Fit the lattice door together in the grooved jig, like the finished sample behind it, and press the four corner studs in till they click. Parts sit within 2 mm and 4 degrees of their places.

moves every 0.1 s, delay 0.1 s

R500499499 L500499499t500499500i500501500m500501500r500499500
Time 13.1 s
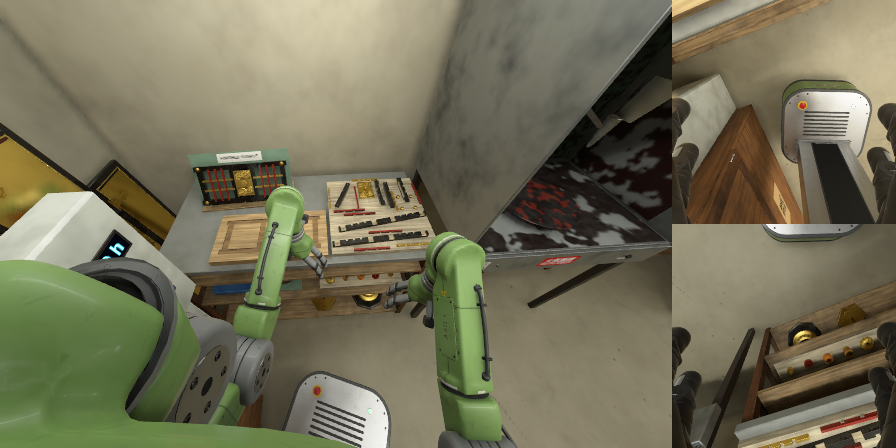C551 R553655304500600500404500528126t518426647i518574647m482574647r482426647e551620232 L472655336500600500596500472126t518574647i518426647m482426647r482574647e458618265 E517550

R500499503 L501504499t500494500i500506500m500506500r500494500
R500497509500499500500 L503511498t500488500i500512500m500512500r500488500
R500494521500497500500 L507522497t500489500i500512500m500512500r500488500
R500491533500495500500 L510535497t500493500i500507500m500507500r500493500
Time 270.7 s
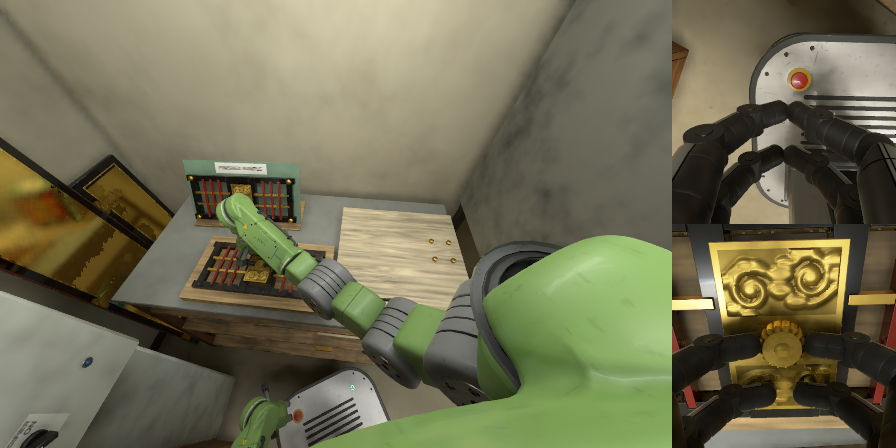C551 R436673349500600501400500510025t519479631i518520631m482514629r482487629e496617299 L452756245500600500592500539000t518509646i518496646m482494646r482507646e448644186 E478550

Rt500505497r500501499
Rm500499499r500501499
R501499500499500500500
R501501500i500492497m500499500
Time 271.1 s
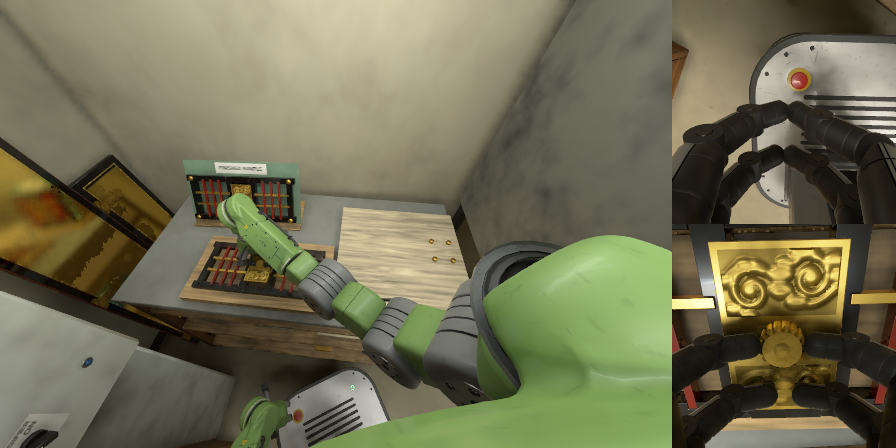C551 R436673349500600500400500510025t519479631i518520631m482512628r482488628e496617300 L452756245500600500592500539000t518509646i518496646m482494646r482507646e448644186 E478550

R501503500498500499500r500501500
R501505499
R500505499
R499505499
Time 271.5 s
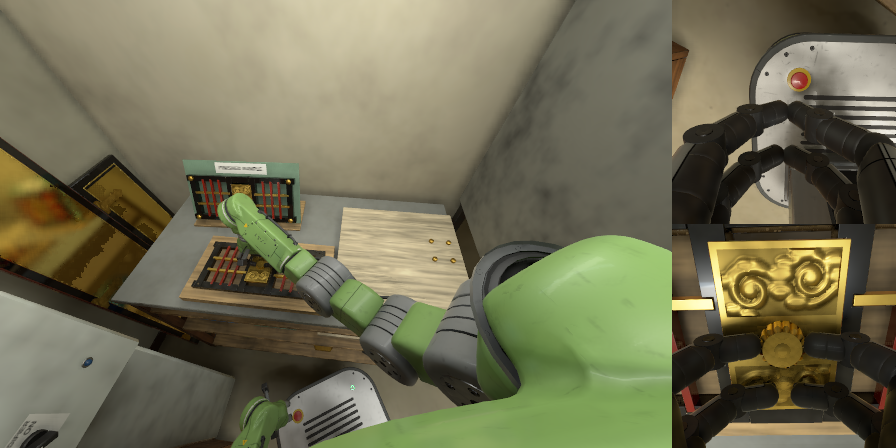C551 R436675349501600498400501510025t519479631i518520631m482512628r482488628e495616300 L452756245500600500592500539000t518509646i518496646m482494646r482507646e448644186 E478550

hold
R501500500
R503500499t499505498i500493497r500499500
R504500499
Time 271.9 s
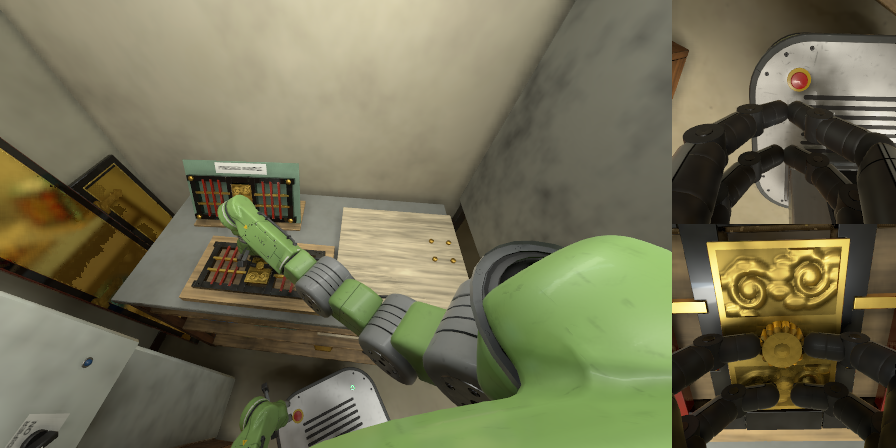C551 R436676349501600498400501510025t519479631i518520631m482512628r482489628e495617301 L452756245500600500592500539000t518509646i518496646m482494646r482507646e448644186 E478550

R504500500m500501500
R502500501t500504499
R500501502i500491497m500499500r500501500
R500501500t500505498i500490495m500498499r500502499
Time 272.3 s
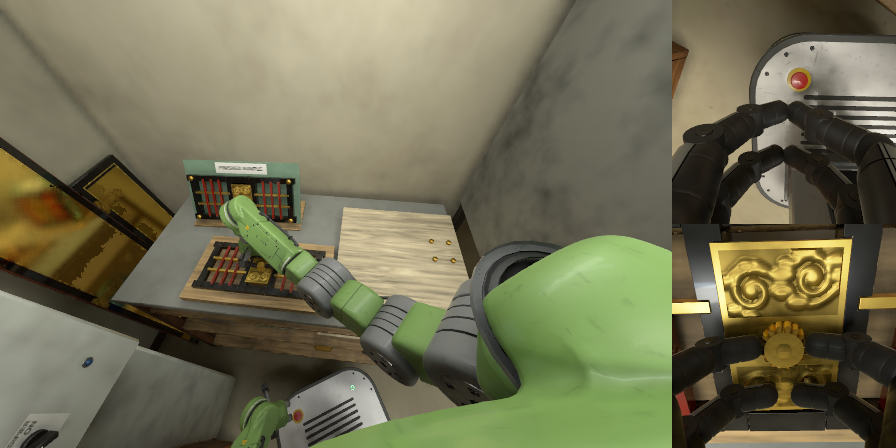C551 R437677349501600498400501510025t518479631i518520631m482512628r482488628e495617301 L452756245500600500592500539000t518509646i518496646m482494646r482507646e448644186 E478550

R500500497t500504498i500493497m500500501r500500501
R501500496m500501500r500499500
R501501497
R501503499m500501500r500499500
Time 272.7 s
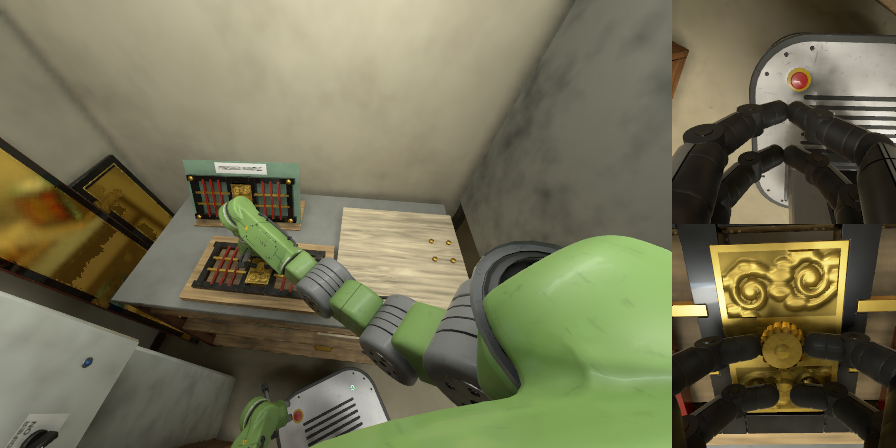C551 R436677348501600498400501510025t518479631i518520631m482512629r482488629e495617300 L452756245500600500592500539000t518509646i518496646m482494646r482507646e448644186 E478550

R501504501
hold
R501500501
hold
